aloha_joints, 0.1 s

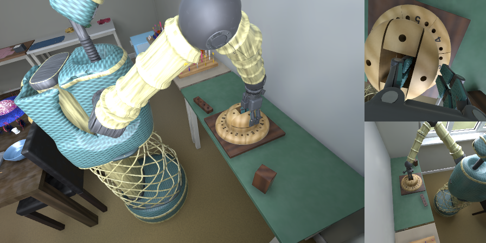R joints 136 22 24 113 -53 -41 39, 685 -166 124, 2 1 -100, 17 -99 0, 66. Torso joints 579. Base. Camera 334 -764 803, 1 71 -71, 97 -17 -15
[2.377, 0.381, 0.427, 1.977, -0.931, -0.714, 0.685, 0.59, 0.579, 0.000, 0.000, 0.000]

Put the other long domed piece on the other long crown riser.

[2.381, 0.379, 0.427, 1.977, -0.929, -0.720, 0.685, 0.59, 0.580, 0.000, 0.000, 0.000]
